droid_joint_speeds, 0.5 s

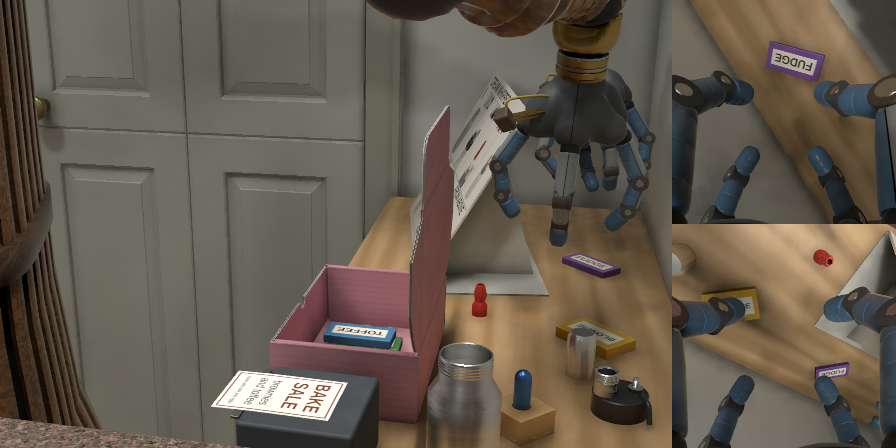R joints 46 55 -97 95 59 -78 -13, 655 -128 161, 2 17 -99, 44 88 16, 104, tips 0 -62 179, 62 0 179, 0 62 178, -61 0 179. L joints 28 55 -81 58 69 -65 16, 824 122 130, 10 -30 -95, -98 15 -15, 83, tips 0 52 179, 52 0 179, 0 -52 179, -52 0 179. Torso joints 575. Base. Camera 188 -1175 494, 15 94 -30, 99 -16 0

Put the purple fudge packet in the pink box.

[-0.03, -0.07, -0.08, -0.30, 0.06, 0.07, -0.35, 0.47, 0.000, 0.000, 0.000, 0.000, 0.000, 0.000, 0.000, 0.000, 0.000, 0.000, 0.000, 0.000, -0.14, -0.01, -0.07, -0.13, -0.08, 0.08, -0.30, 0.58, 0.000, 0.000, 0.000, 0.000, 0.000, 0.000, 0.000, 0.000, 0.000, 0.000, 0.000, 0.000, 0.001, 0.000, 0.000, 0.000]
